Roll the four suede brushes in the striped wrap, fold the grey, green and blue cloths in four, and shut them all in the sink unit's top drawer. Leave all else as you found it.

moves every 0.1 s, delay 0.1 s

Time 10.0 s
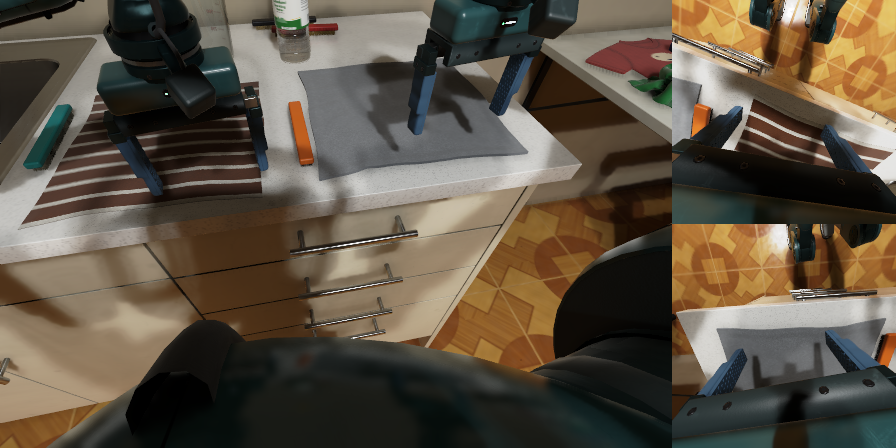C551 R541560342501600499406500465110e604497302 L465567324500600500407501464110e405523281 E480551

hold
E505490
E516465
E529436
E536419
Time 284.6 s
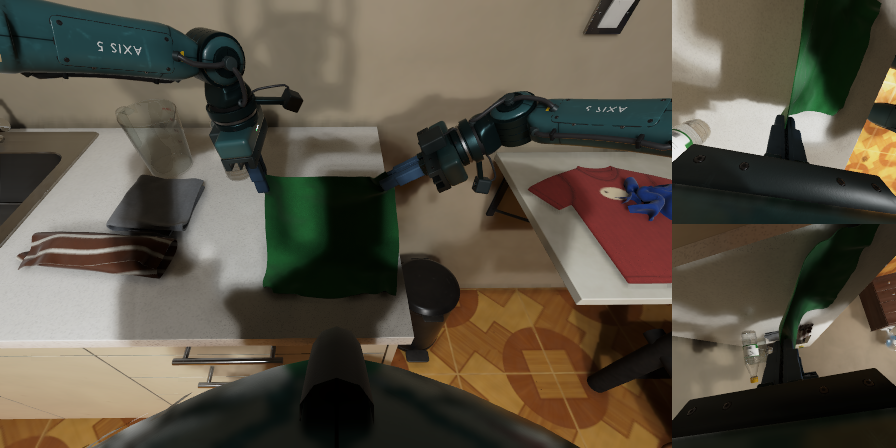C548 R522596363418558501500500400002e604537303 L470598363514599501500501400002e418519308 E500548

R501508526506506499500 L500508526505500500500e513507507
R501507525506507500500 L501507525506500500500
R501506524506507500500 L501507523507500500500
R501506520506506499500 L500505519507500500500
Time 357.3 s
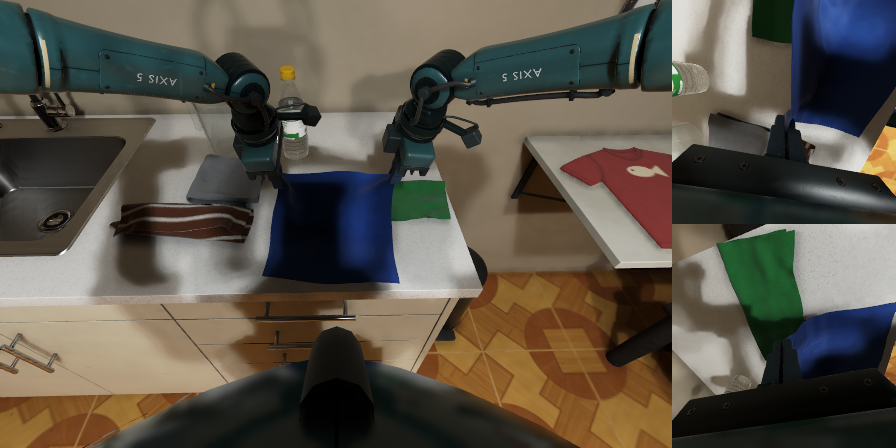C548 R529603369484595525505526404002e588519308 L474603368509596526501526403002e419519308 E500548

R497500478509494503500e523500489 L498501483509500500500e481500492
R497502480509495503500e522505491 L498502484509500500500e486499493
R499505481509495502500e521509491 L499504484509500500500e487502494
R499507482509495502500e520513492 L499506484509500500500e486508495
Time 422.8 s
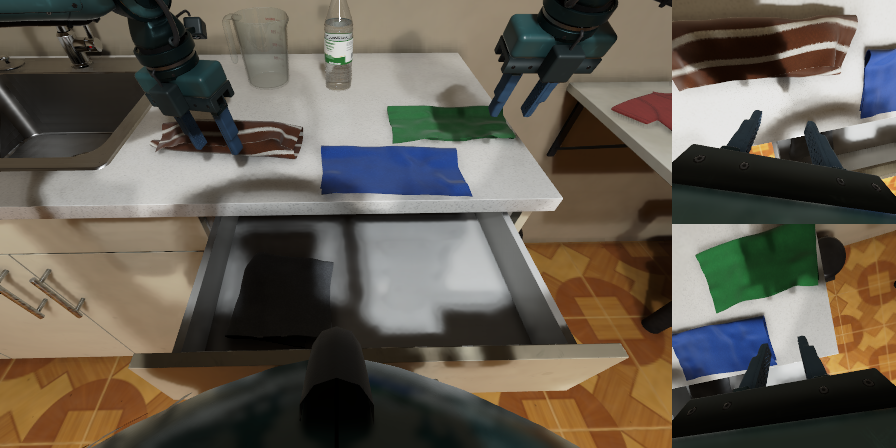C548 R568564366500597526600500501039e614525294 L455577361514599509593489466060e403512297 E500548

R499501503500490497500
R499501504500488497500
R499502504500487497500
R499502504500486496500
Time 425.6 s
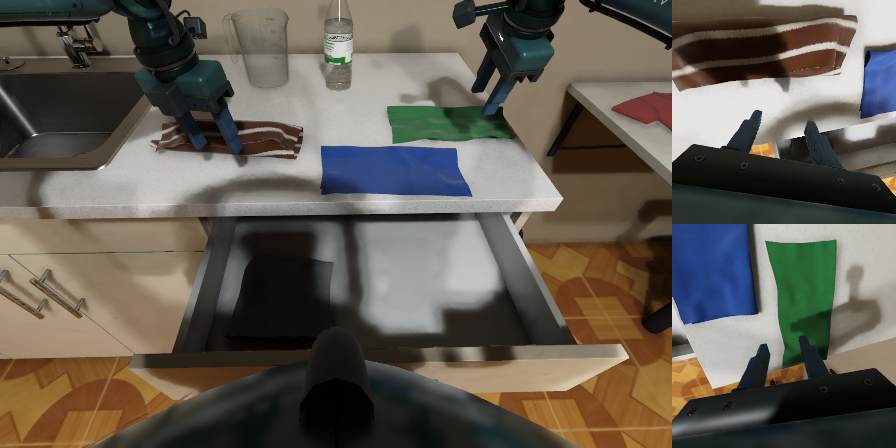C548 R565570385500596528477472593042e600528305 L455577361514599509593490466060e403512297 E500548

R499503508500483495500
R499503508501483495500
R499503508501483495500
R499503508500484495500
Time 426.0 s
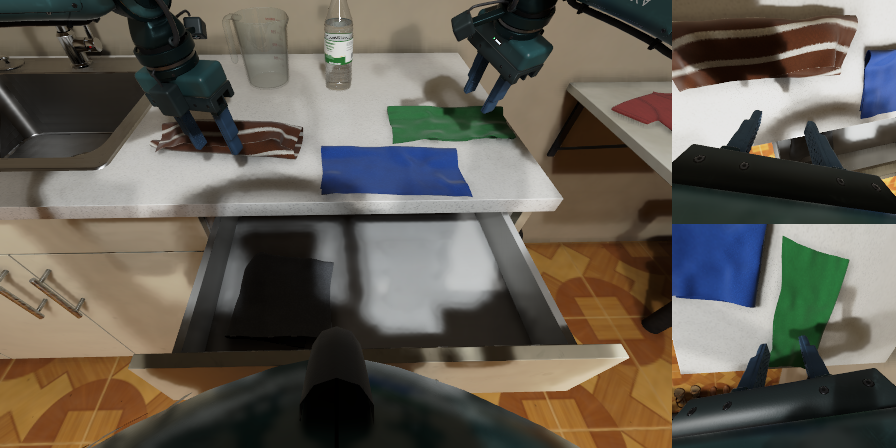C548 R564571389500596529451475584042e597529306 L455577361514599509593490466060e403512297 E500548

R499503508500484495500
R499503507501484495500
R499503507501484495500
R499503507501484495500
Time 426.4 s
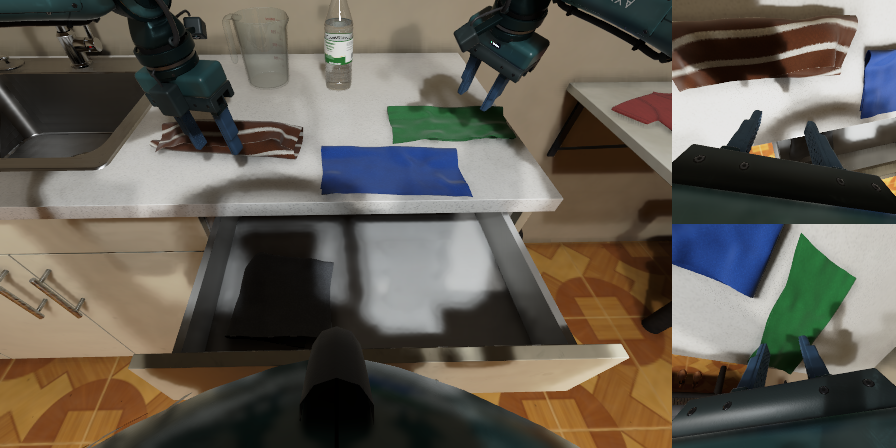C548 R564573392500596529430479568042e594529308 L455577361514599509593490466060e403512297 E500548

R499504507501483494500
R499504507501483494500
R498503507501483494500
R499503507501484494503
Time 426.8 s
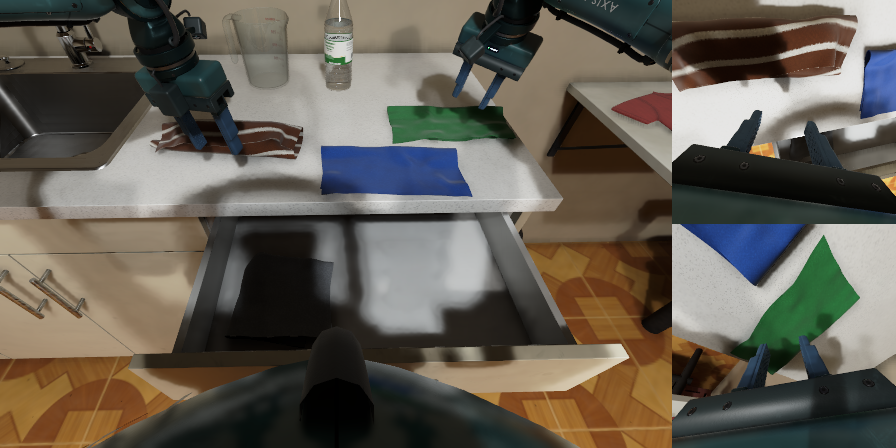C548 R563574395500595530413485547042e591530310 L455577361514599509593489466060e403512297 E500548

R498504507501484495500
R498504507501484495500
R499504506501484495500
R499504506501485495500
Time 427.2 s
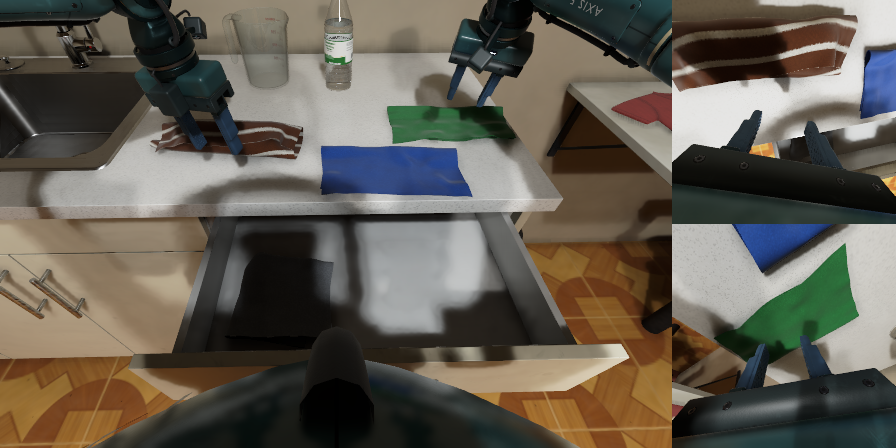C548 R562576399500595531403492524045e588531311 L455577361514599509593489466060e403512297 E500548

R498503505501488496500
R498502504500489496500
R500502504500491496500
R500502503501493497500
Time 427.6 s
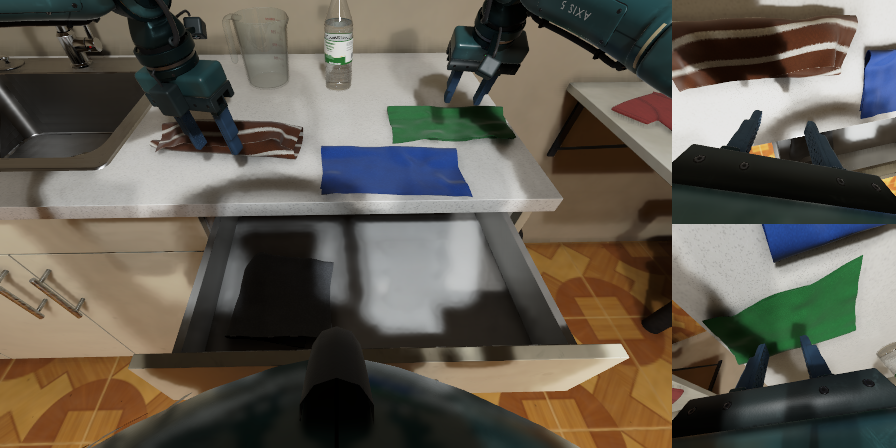C548 R562577401500595532400498505045e586532312 L455577361514599509593489466060e403512297 E500548

R500501502501496499500
hold
hold
hold
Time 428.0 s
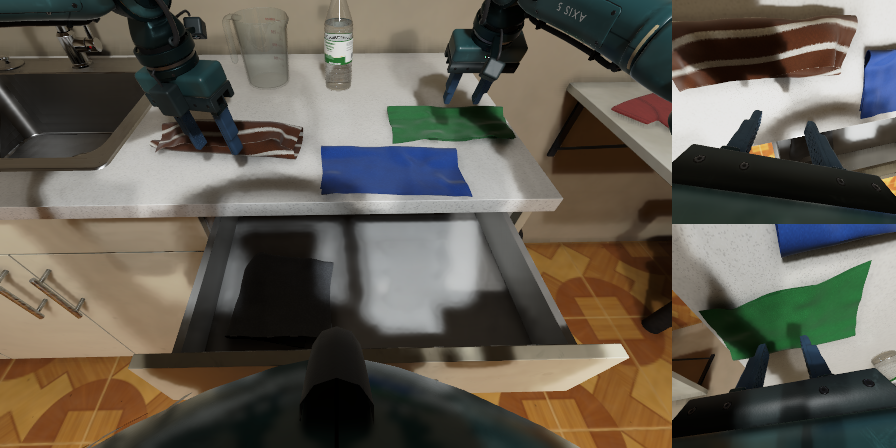C548 R562578401500594533400500500045e586532312 L455577361514599509593489466060e403512297 E500548

R498505502
R498510504
R497514506
R497515506
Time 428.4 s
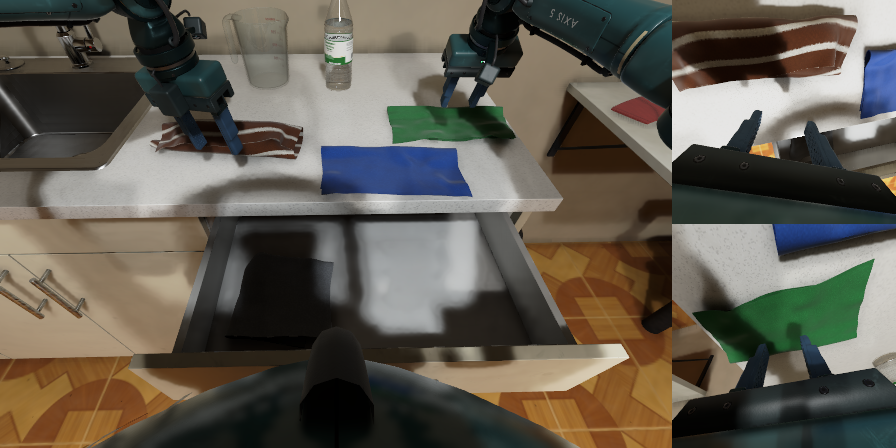C548 R561583403500595533400500500045e583534313 L455577361514599509593490466060e403512297 E500548

R497514505
R499511503
R500510502
R500508502
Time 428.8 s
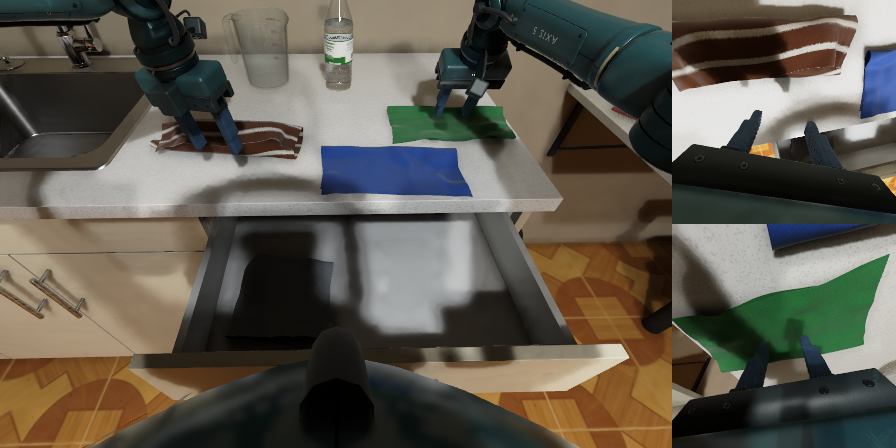C548 R560587404500595533400500500045e581537314 L455577361514599509593489466060e403512297 E500548

R500508501
R500507501
R501505501
R500504501
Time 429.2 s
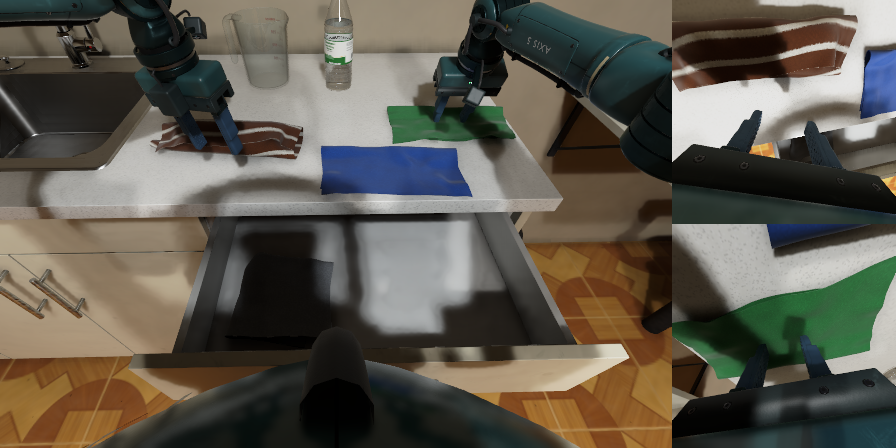C548 R560590405500594533400500500045e580538314 L455577361514599509593489466060e403512297 E500548

hold
hold
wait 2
R500501500
R500502500
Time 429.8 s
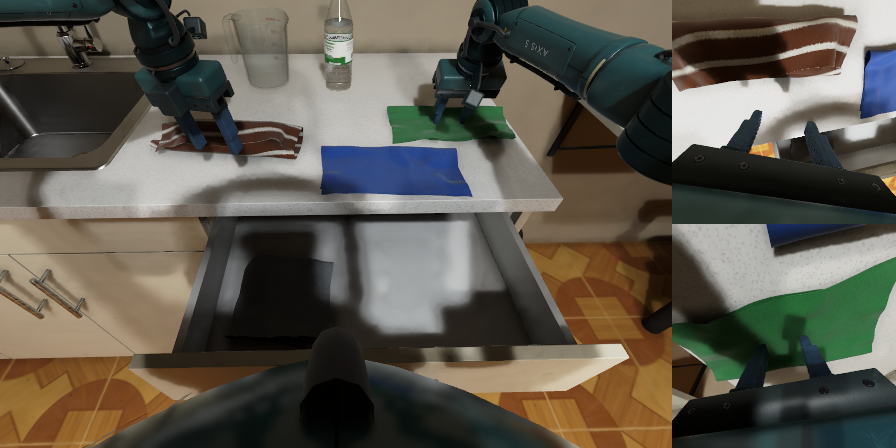C548 R560591405500594533400500500045e580539314 L455577361514599509593489466060e403512297 E500548

hold
R500501500
hold
hold
hold
R500502500
R500504500
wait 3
R500503500499500500493
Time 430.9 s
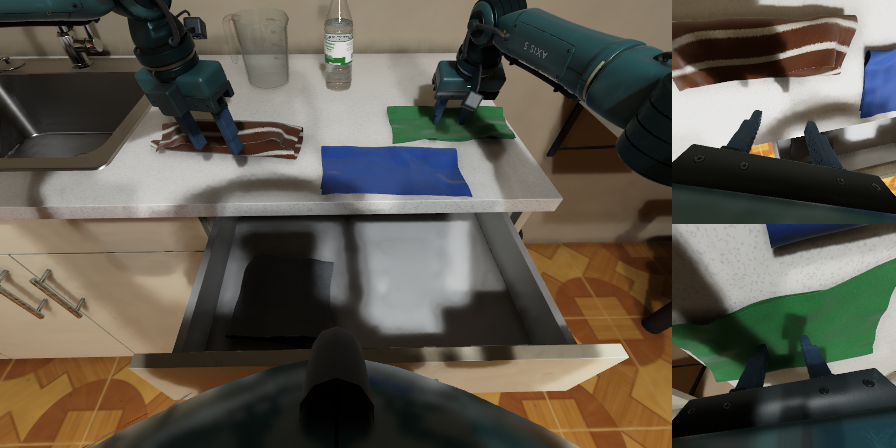C548 R560591405500594533400500500045e580539314 L455577361514599509593489466060e403512297 E500548

hold
hold
hold
R501503500500500500493
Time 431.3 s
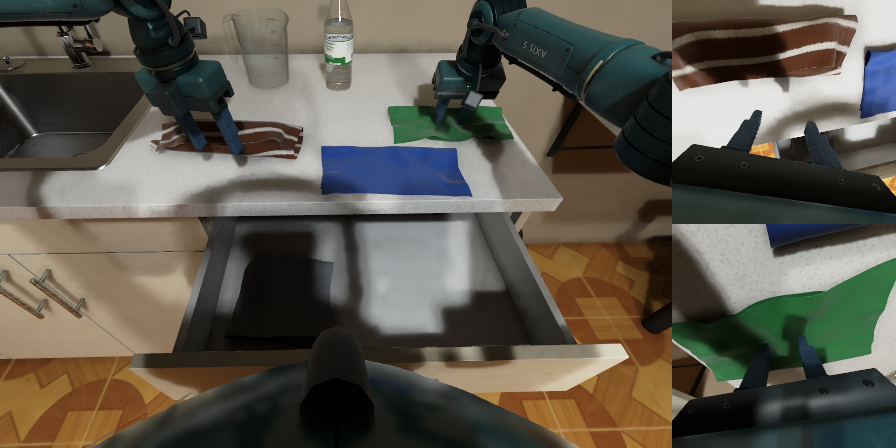C548 R560591405500595533400500500038e579539314 L455577361514599509593489466060e403512297 E500548

hold
hold
R500503500
R500503500499500500493
hold
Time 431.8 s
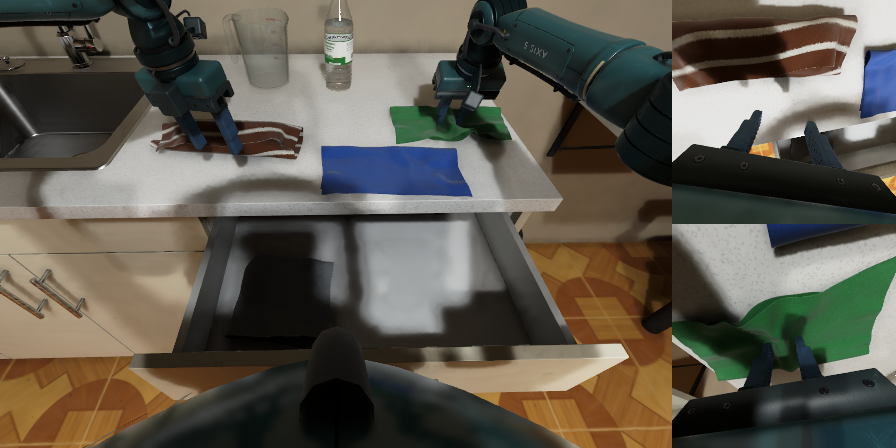C548 R560591405500594533400500500026e579539314 L455577361514599509593489466060e403512297 E500548

R500503500500500500500
hold
hold
hold
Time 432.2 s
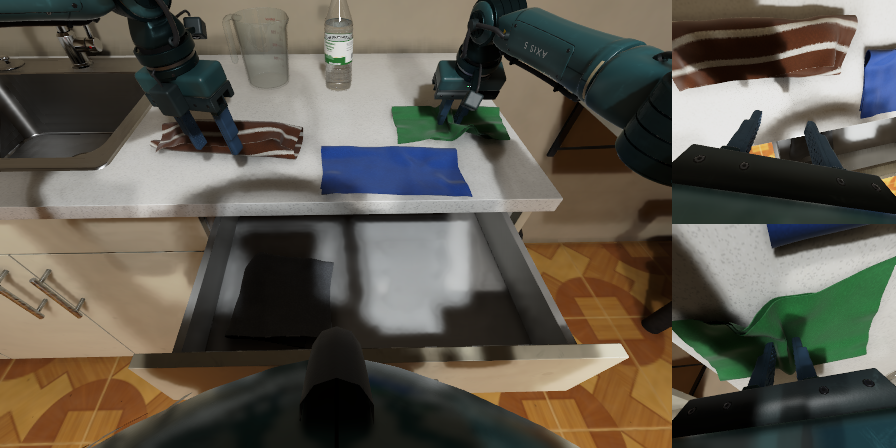C548 R560591405500594533400500500024e580539314 L455577361514599509593489466060e403512297 E500548

R500503500500500500493
hold
hold
R500503500499500500500
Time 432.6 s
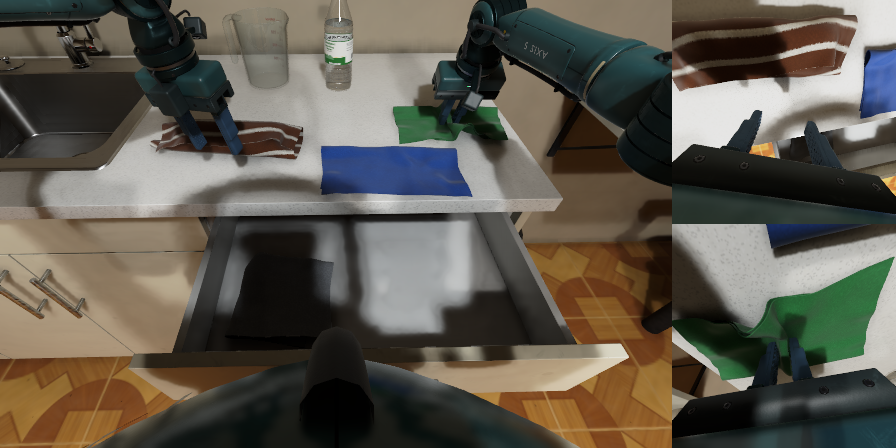C548 R560591405500594533400500500017e580539314 L455577361514599509593489466060e403512297 E500548

R500503500499500500494
hold
hold
hold
R500503500500500500496
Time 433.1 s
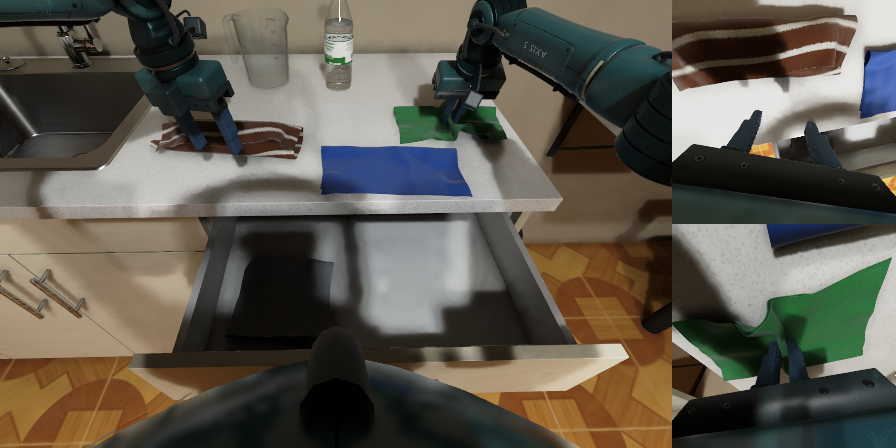C548 R560591405500595533400500500012e579539314 L455577361514599509593489466060e403512297 E500548

hold
hold
hold
R500503500499500500497
R500503500499500500504
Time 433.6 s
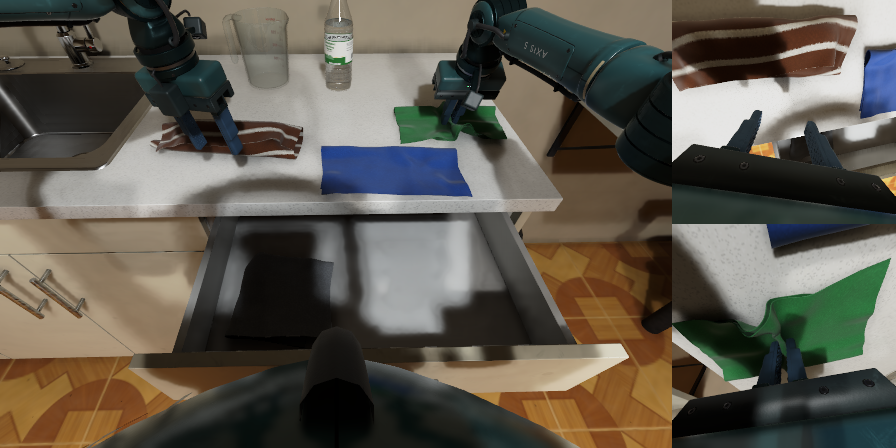C548 R560591405500595533400500500007e579539315 L455577361514599509593489466060e403512297 E500548

R500503500500500500504
R500503500
hold
R499504500499500500504
